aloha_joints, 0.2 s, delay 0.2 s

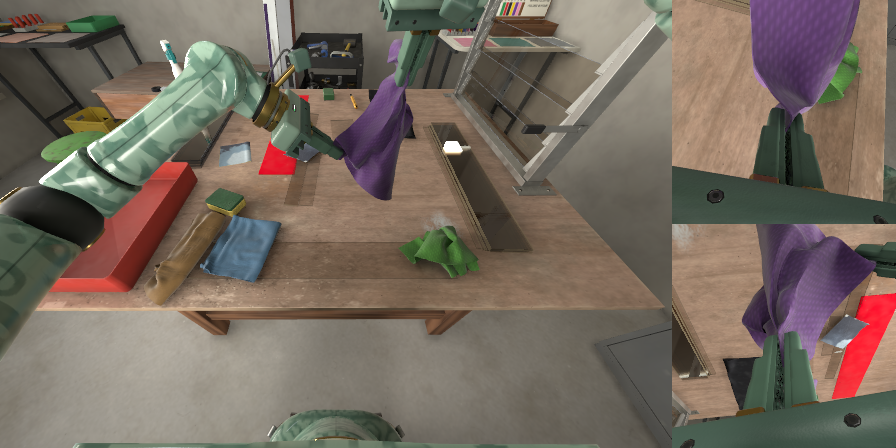R joints 121 24 -76 83 133 -125 -86, 579 -104 376, 34 6 -94, -17 99 0, 3. L joints 84 27 -57 90 117 -80 -9, 577 2 248, 13 -76 -63, -99 -9 -8, 2. Torso joints 248. Base. Head 0 50. Camera 182 0 497, 64 0 -77, 0 -100 0
[1.470, 0.479, -1.003, 1.574, 2.046, -1.388, -0.163, 0.02, 2.116, 0.418, -1.330, 1.453, 2.329, -2.181, -1.502, 0.03, 0.248, 0.000, 0.000, 0.000, 0.002, 0.873]

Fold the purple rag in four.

[1.548, 0.503, -1.049, 1.598, 2.063, -1.476, -0.086, 0.00, 2.143, 0.441, -1.401, 1.493, 2.323, -2.103, -1.227, 0.05, 0.248, 0.000, 0.000, 0.000, 0.003, 0.873]
